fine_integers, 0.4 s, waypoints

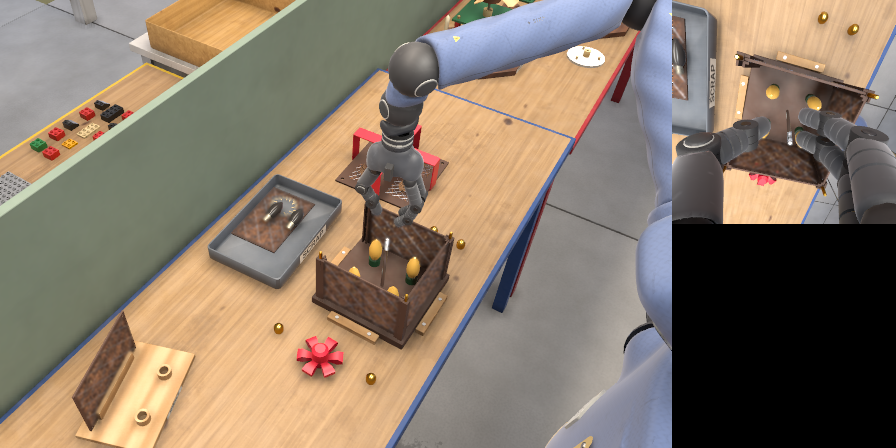R 656 -334 213, -1 1 -100, -96 -29 0, 31, tips 0 -27 176, 15 26 178, -15 26 178. Base. Camera 172 504 1161, 41 -56 -72, -79 -61 2
65580,-33388,21312,-25243,18656,169,3122,0,-2747,17642,1517,2614,17788,-1517,2638,17779,0,0,0

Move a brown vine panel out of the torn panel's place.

53215,-30797,20472,-23564,21252,683,3089,0,-2829,17640,1517,2598,17783,-1517,2651,17774,-2,-3,1
